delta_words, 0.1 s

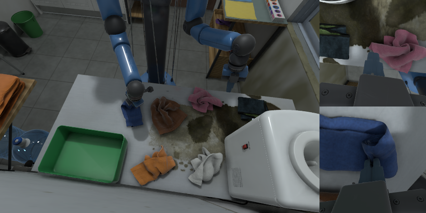R -132 751 406, -18 96 21, -61 -27 74, 4. L 348 587 402, 15 97 -20, -93 20 29, 0. Base. Camera 1540, 2 89 46, 100 -2 0

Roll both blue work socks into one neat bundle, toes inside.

R right 2 up 3 near 4 tipaway 0 open 20 L right 0 B500500500
